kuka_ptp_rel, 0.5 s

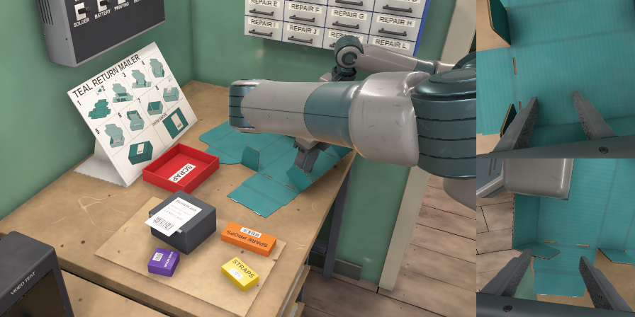R joints 43 35 -47 99 48 -104 -54, 609 -269 92, 8 -6 -99, 99 13 7, 83. L joints 70 -2 -105 77 60 -73 97, 586 -112 17, 21 3 -98, 15 -99 0, 60. Torso joints 841. Base. Camera -111 738 794, 63 -54 -56, -65 -76 2

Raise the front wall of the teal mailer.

R: PTP_REL {A1 0.81, A2 -1.65, A3 -1.12, A4 -4.31, A5 -1.53, A6 2.21, A7 -1.62}
R: GRIP(82.8)
L: PTP_REL {A1 5.33, A2 2.00, A3 3.35, A4 7.68, A5 3.08, A6 -5.55, A7 1.66}
L: GRIP(60.4)
SET_torso({t1 0.8})
